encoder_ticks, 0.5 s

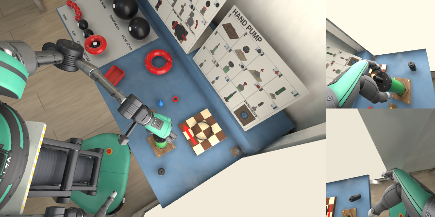R joints -36 -5 -18 139 -23 -72 107, 321 -114 941, 52 55 -65, 21 -82 -53, 96, tips 15 -12 123, 21 106 124, 4 106 125, -13 107 122, -28 104 102. L joints 13 39 -29 116 27 -69 24, 447 162 944, 0 0 -100, -96 28 0, 63, tips 15 -8 124, 23 -86 125, 6 -86 125, -10 -41 63, -22 -39 58. Torso joints 384. Camera 474 12 1759, -3 30 -95, 100 10 0
1644,1987,1844,3634,1786,1223,3260,96,15,-12,123,21,106,124,4,106,125,-13,107,122,-28,104,102,2194,2496,1722,3373,2358,1260,2320,63,15,-8,124,23,-86,125,6,-86,125,-10,-41,63,-22,-39,58,384

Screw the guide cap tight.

1644,1987,1844,3633,1787,1223,3260,96,15,-12,123,21,106,124,4,106,125,-13,107,122,-28,104,102,2216,2238,1687,3309,1889,886,2828,63,15,-8,124,23,-86,125,6,-85,125,-10,-40,66,-21,-39,59,385
